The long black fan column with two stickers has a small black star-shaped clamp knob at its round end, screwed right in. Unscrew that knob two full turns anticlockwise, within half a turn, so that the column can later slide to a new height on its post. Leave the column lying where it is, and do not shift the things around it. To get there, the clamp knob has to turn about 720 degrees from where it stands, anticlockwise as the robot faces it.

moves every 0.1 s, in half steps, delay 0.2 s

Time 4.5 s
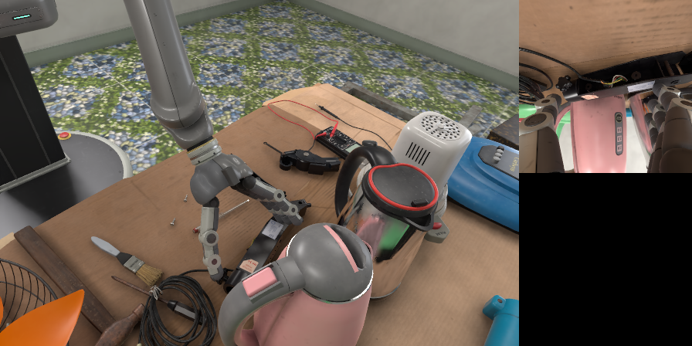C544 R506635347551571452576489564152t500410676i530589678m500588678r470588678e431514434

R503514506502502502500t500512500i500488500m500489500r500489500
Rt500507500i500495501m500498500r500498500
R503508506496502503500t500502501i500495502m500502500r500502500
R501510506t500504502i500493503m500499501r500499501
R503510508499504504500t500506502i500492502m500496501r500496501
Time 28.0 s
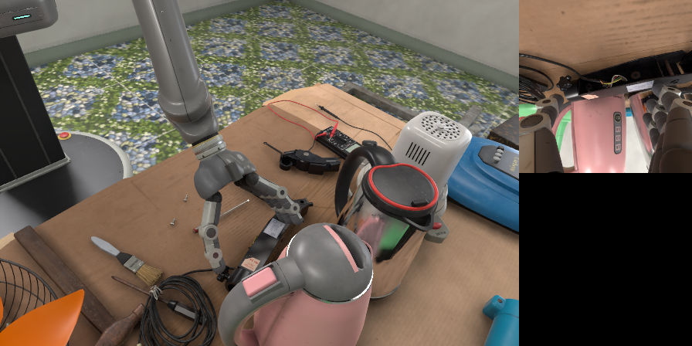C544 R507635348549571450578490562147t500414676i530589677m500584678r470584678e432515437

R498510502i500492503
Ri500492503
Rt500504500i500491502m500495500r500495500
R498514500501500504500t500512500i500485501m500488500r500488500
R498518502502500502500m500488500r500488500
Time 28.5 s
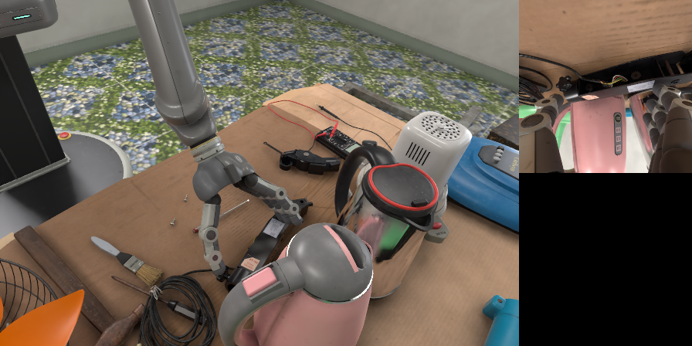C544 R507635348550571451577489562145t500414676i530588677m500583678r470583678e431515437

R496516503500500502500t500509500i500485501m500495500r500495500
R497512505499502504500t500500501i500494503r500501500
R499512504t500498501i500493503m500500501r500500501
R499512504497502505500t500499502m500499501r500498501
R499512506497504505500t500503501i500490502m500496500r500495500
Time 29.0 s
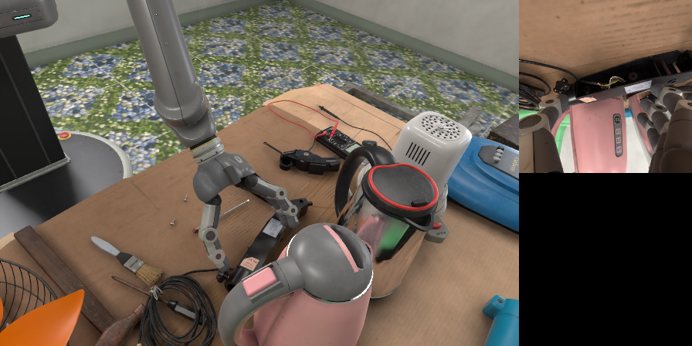C544 R507636349551572452578485561128t500422676i530585676m500573678r470574678e431514435

R501512506499504504500t500504501m500495500
R501514506501504504500t500505501i500490503r500496500
R501514504500504502500t500505500
R501516504502504502500
R501516504502504502500t500503501
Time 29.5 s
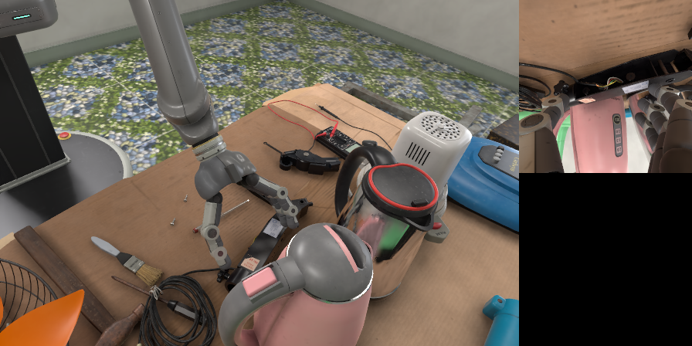C544 R508636350550572452580484558121t500424677i530581677m500568679r470568679e431514436

R501516504500502502500
Rt500505500i500491501m500498500r500498500
Ri500491501
R500514502499502504500
Rt500505500i500490502
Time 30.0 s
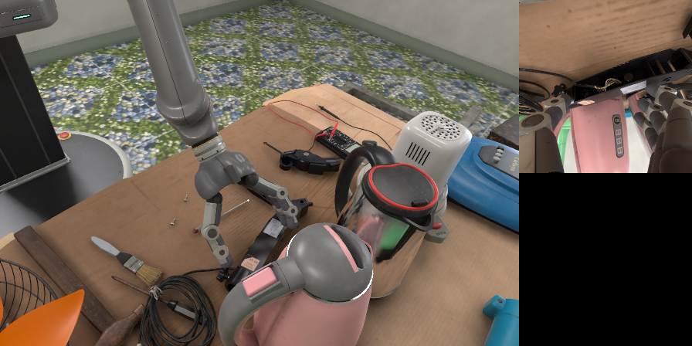C544 R508637351551572453580481557115t500428677i530578677m500567679r470567679e431514434

hold
Rt500496499i500492501m500504500r500504500
R498512500495500507500t500491498i500496501m500508499r500509499
R498506502486500514500t500484499i500505502m500516500r500516500
R498498502479500519500t500485499m500514499r500514499
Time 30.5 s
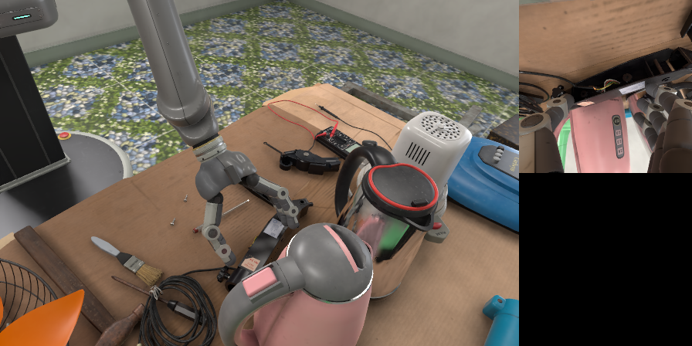C544 R508637351551573453580480556117t500429677i530577677m500570679r470570679e431514434

R501502504482498517500t500487499i500505502m500509500
R500508500488496512500i500505500
R499512496493494507500t500498500i500505500m500501500r500501500
R497514496
R495514495497496507500i500502500
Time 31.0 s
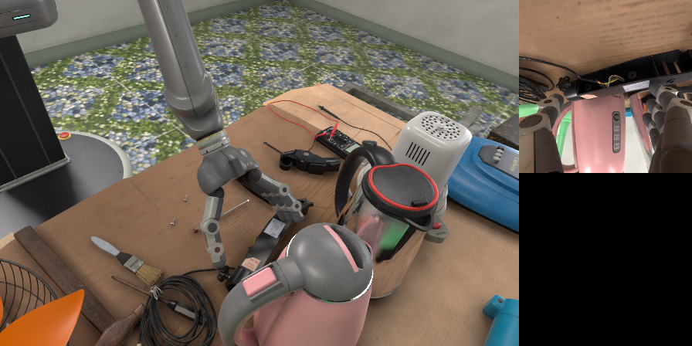C544 R508635350547571448580491560148t500413676i530585679m500584678r470584678e432516441

R497514494497494505500
R497514494497494505500i500498500
R493514497499496504500i500496500
R496512499i500494501
R496510501497498505500i500492502
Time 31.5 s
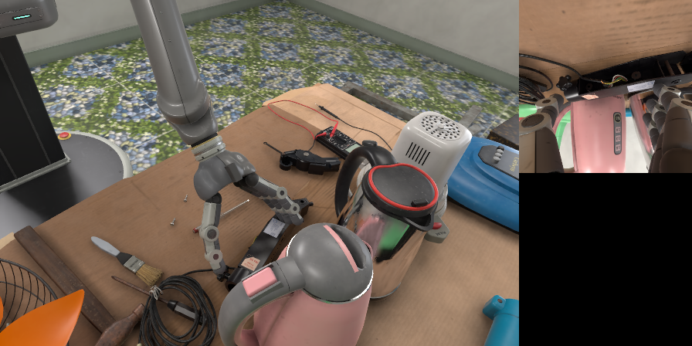C544 R507636348550571451578489562147t500414676i530590677m500584678r470584678e431515437

Ri500491503
Ri500490503
R496510501t500504500i500489502m500496500r500495500
R496512501501500504500t500512500i500483502m500488500r500488500
R496514503502502502500m500488500r500488500
R496514503500502502500t500508500i500483502m500496500r500495500
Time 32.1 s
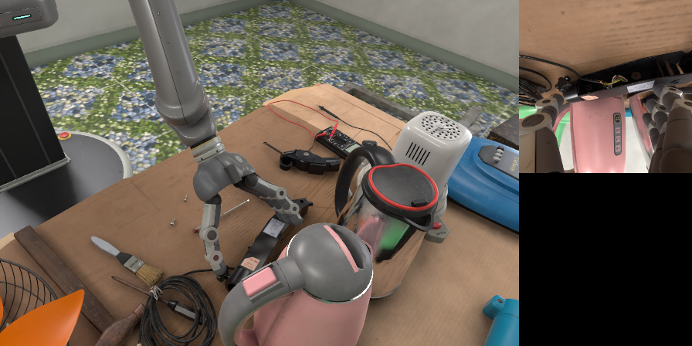C544 R507636349550571451577488562142t500416676i530588676m500581678r470581678e431514436

R496512503499502504500t500499500i500488503m500497500r500497500
R496510503t500493500i500488503
R497510505497504507500i500488503m500497500
R499510504497504505500
R499512504499504504500
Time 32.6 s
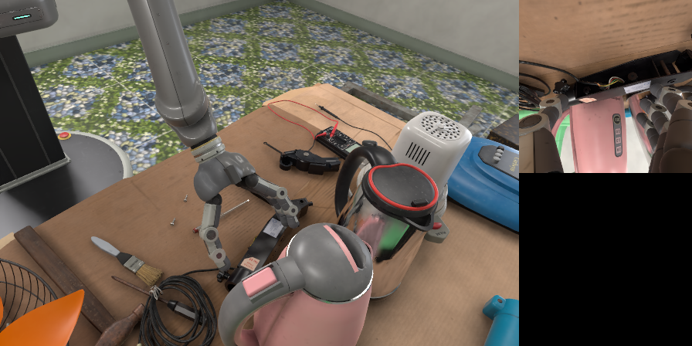C544 R508636349550572452579485560129t500419676i530583676m500571678r470571678e431514436

R498512502i500490502
R498514502501504504500i500490502
R499516504502504502500t500507501i500494502m500499500r500498500
R498516502502504500500t500510501i500493502m500497500r500496500
Rt500513502i500492503m500496501r500495501
